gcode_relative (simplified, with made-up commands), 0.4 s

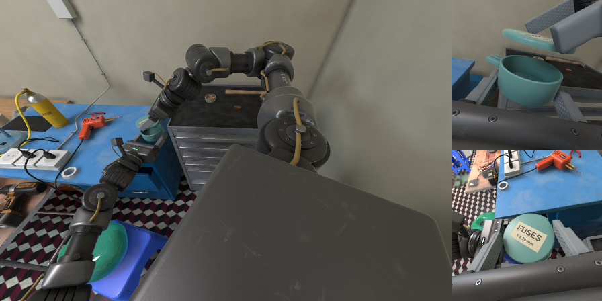R 543 -340 179, 71 34 -62, 44 -90 0, 81. L 547 -339 101, 23 -97 -2, -97 -23 0, 80. Camera 86 -69 533, 29 -57 -76, -89 -46 0

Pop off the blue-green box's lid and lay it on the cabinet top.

T1 G91 G1 X4.8 Y-53.7 Z-4.8 A0.0 B0.2 C1.8 S75.2
T2 G91 G1 X0.0 Y0.0 Z0.0 A0.0 B0.0 C0.0 S73.3
